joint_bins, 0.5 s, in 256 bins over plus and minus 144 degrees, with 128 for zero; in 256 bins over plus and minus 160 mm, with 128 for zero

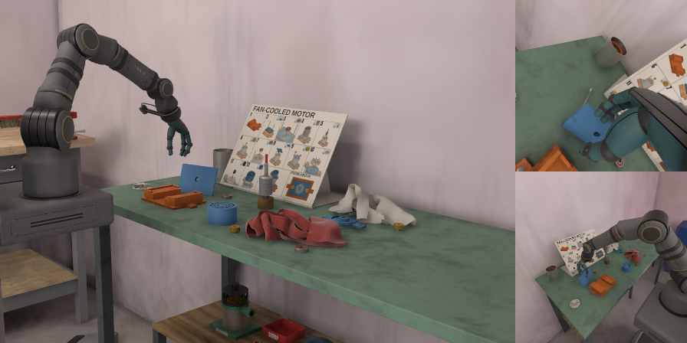R joints -39 33 -27 92 14 32 1, 551 159 132, -16 -5 -99, 98 14 -16, 40, tips 13 13 104, 20 65 105, 5 66 105. Torso joints 592. Base. Camera -582 -1427 463, 67 72 -20, 73 -68 1

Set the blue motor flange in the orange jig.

139 138 133 109 131 141 120 126 128 128 128 128 128 128 128 128 128 128 128 128 128
